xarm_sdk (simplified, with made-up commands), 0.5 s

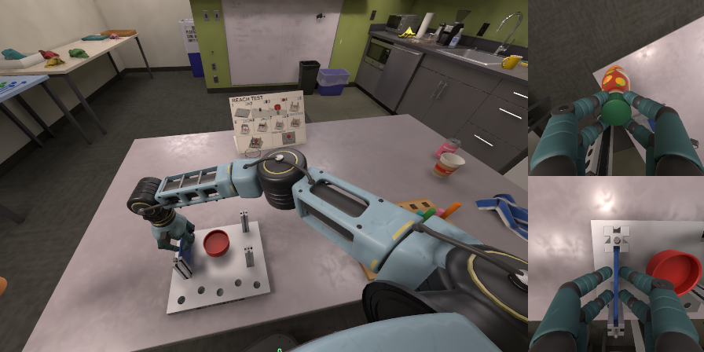R 479 79 872, -1 -2 -100, -25 -97 2, 7, tips 19 -12 131, 19 12 131, -19 11 131, -19 -12 131. L 491 471 1146, 0 0 -100, 74 -67 0, 16, tips 19 16 130, 19 -16 130, -19 -13 130, -19 12 130. Base. Camera 129 -32 1425, 64 -31 -71, -43 -90 0
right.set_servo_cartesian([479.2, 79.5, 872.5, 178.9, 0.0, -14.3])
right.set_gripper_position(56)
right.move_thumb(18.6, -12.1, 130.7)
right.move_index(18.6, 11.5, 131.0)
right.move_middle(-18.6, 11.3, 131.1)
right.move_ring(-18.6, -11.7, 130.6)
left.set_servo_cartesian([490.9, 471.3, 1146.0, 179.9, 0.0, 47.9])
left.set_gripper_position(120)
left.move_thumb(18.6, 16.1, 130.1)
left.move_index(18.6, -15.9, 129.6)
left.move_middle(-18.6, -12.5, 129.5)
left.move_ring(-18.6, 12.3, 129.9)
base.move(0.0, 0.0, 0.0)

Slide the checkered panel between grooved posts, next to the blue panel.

right.set_servo_cartesian([466.2, 28.8, 919.9, 179.8, -0.1, -14.3])
right.set_gripper_position(120)
right.move_thumb(18.6, -16.3, 130.7)
right.move_index(18.6, 15.9, 131.2)
right.move_middle(-18.6, 15.8, 131.2)
right.move_ring(-18.6, -16.5, 130.7)
left.set_servo_cartesian([490.5, 470.8, 1148.0, 180.0, 0.1, 47.9])
left.set_gripper_position(3)
left.move_thumb(17.4, -8.8, 117.2)
left.move_index(24.6, 20.1, 105.1)
left.move_middle(-11.6, 15.5, 112.5)
left.move_ring(-11.6, -16.7, 111.9)
base.move(-0.1, 0.2, 0.0)
